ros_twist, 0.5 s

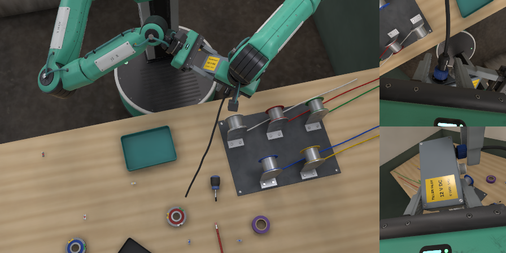R 550 53 420, 58 73 -36, 77 -63 -5, 60. L 638 64 438, -16 -10 -98, -61 -77 18, 41. Base. Camera 1112 -187 1519, -34 10 -93, 25 97 2

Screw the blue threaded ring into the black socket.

right_twist: {linear: {x: 0.001, y: -0.002, z: 0.000}, angular: {x: 0.00, y: 0.00, z: 0.00}}
right_gripper: {position: 0.050}
left_twist: {linear: {x: 0.000, y: 0.002, z: 0.005}, angular: {x: 0.75, y: -0.61, z: -0.04}}
left_gripper: {position: 0.041}
cmd_vel: {linear: {x: 0.000, y: 0.000}, angular: {z: 0.000}}
